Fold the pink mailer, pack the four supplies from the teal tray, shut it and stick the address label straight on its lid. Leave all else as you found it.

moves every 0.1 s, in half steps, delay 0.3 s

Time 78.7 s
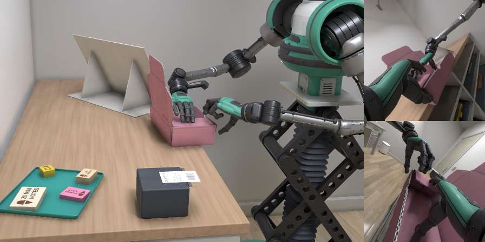C519 R512632613505590456511456411096t515463605i521631607m504630607r487631604l469625583e566595710 L534622600452576543556564448068t513495624i523411625m506412625r490460566l479461560e653606555

Rt504500500i500499500 L464508498497562497500t500499500i500501500m500501500
L474506500499540497500t500499500i500501500
Ri500498500 L488504502502516501500t500497500i500502500m500503500
Rm500498503 L498504504t500496500
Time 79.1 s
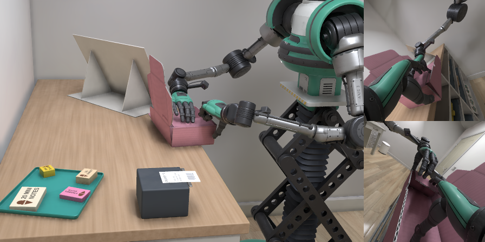C519 R512632613505590456511456411096t515463605i521631607m504630608r487631604l469625583e566595710 L530625599475581554533559426073t515497624i524409625m506409625r490460566l479461560e631608541

Rt503500500 L500504504502500501500t501487500i500506500m500506500r500500498l500500498
Ri500499501 L498506506494500498500t500497500i500504500m500503500r499500500l501500500
L496506505489500495500t501493500m500503500r500500499l500500499
Ri500499502 L496508505483500495500r500499499
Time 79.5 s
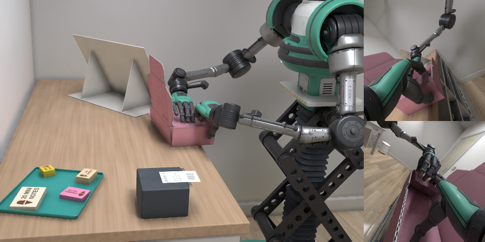C519 R512632613504590456511456411096t515463605i521630606m504631608r487631604l469625583e566595710 L528625599482580557523560423067t515494624i524411625m506412625r490460566l479461560e620608539

L496510505481500494500t501491500i500503500m500503500r500499498l500499498
Ri500500501m501499501 L497508503487500495500t500492500m500505500
Ri500501499 Li500504500m500505500r500500498
R506524500495500496500m501500500 L497504503498498499500
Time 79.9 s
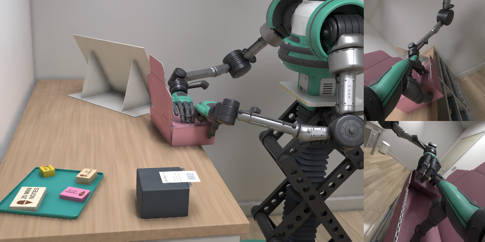C519 R512632613504590456511456411096t515463605i521629607m504629609r487631604l469625583e566595710 L528627599484585550524552418060t515490624i524415625m506415625r490460565l478461558e619607538

Ll500500499
Rm501500500 Lt500494500r500500499
Rm501500500 Lr500499498l500500498
R505516504483500493500 Li500501500r500499497l500499498
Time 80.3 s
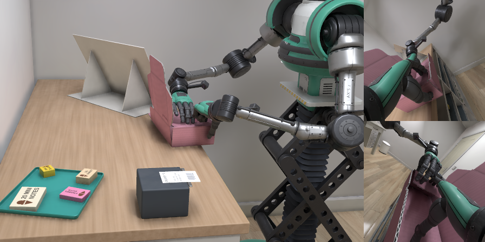C519 R512633613505590457511457411096t515463605i521630607m504629609r487631604l469625583e566595710 L528627599485587546526548416057t515489624i524417625m507417625r490459563l479460557e617607537

R505504515464500492500t504500501m501500500 Lt500496500m500502500
R503496525448500490500m500500499 Lt500497500i500499500
R501494529444500490500m499501499 Lt500498500m500501500r500500501l501500500
R500496530442502489500t505500500 Lt500499500l501501501
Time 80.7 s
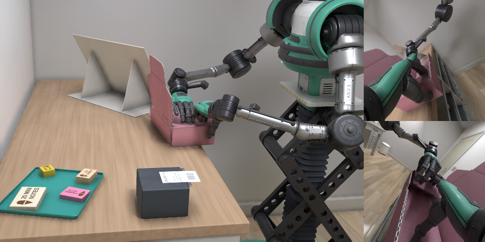C519 R512632613506588454511453412096t514463605i521630607m505630609r487631604l469625583e566595710 L528627599485587546526548416057t515489624i524417625m507417625r490458560l478460555e617607537

R500498530442502489500 Lr500501502l501501502
R501504524452502491500 Lt500497500i500502500m500503500l500501501
R503512510t506497498 L497504501t500495500m499504500r499500500
R504518500485500494500t506495497 Lt500494500i500503500r500499498l500499498
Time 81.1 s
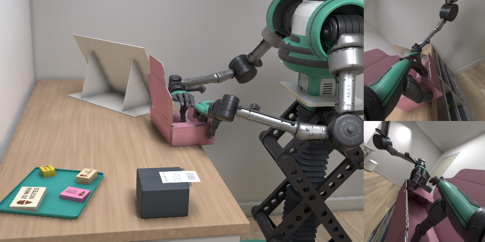C519 R511625618509568427509427432096t513465606i521630607m504630608r487631604l469625583e572600710 L528627600485587546526549416058t515489624i524416625m507416625r490459561l479460555e617607537

R503520497 Lt500493500m500505499
Rt506494496 Lt500494500m500504499r500499498
R503522497 L497502501t500496500i500501500m500503499
Rt506494495 L500490500t500497500m500502500r499500500
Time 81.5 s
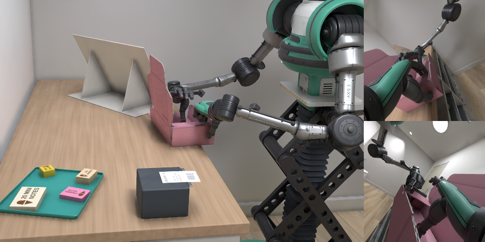C519 R511623620509558419508419442096t513466607i521630607m504630608r487631604l469625583e575603708 L528627600485587546526549416057t515489624i524417626m506416626r490459560l478460555e617607537

Rt505493494 L503480499498500499500t500495500m500503500r500501502l500501501
L498494499493502497500t500492500i500502500m500504500l500501502
Rt505492494 L493516501485502494500i500503500
Rt505492494 L490528503480502492500t501493499m500505499r500500501
L492526503479500494500t500495499i499503500m500506499r500500501l501500501
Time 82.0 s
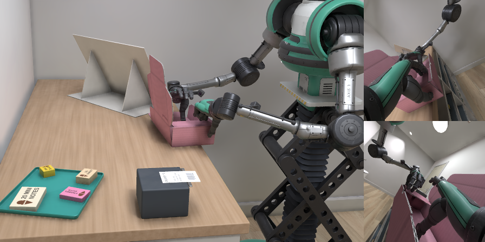C519 R511623620509558419508419442096t514466607i521630607m504630608r487631604l469625583e575603708 L528625599485588546526548416057t515489625i524417626m506417625r490459560l478459554e618606536

L493520501481500494500
L496514500481500494500t500496500i499505500m500506500r500500501
Rt506493495 L494512498481500494500m500505500
L495510496483498495500t499496500i500504500m499505500
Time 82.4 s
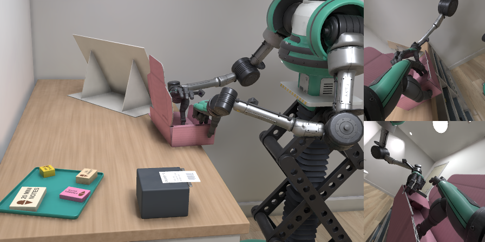C519 R511623620509558419508419443096t513465606i521630607m504630608r487631604l469625583e575603707 L528628599489592537526539411049t515483624i524419626m507418625r490459561l478460556e614605534

L497510497483498495500t499496499i500504499m499505499
L497508497483498495500t499496499i500504499m499505499
Rt507493494 L495508496483500493500t501495500m500504500
L495506496485500494500
